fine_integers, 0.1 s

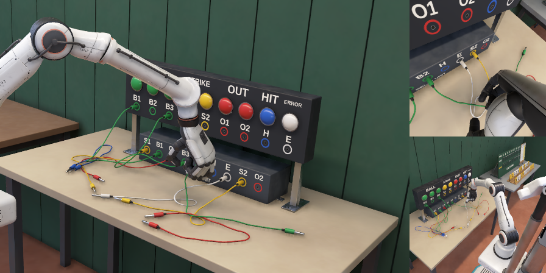R 683 -282 97, -2 53 -85, 39 -77 -50, 25, tips 24 34 155, 23 99 156, 9 62 105, -14 57 94, -30 56 84. Base. Camera -639 -1308 755, 77 56 -30, 60 -80 7
68297,-28184,9669,-25302,-5268,-1203,2533,2384,3398,15477,2347,9925,15636,904,6198,10548,-1379,5746,9392,-3043,5589,8424,0,0,0

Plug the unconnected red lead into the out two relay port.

65824,-28769,9080,-23876,-7962,-472,2537,2391,3348,15470,2351,9962,15637,907,6228,10512,-1381,5747,9393,-2978,5601,8402,21,-2,-2
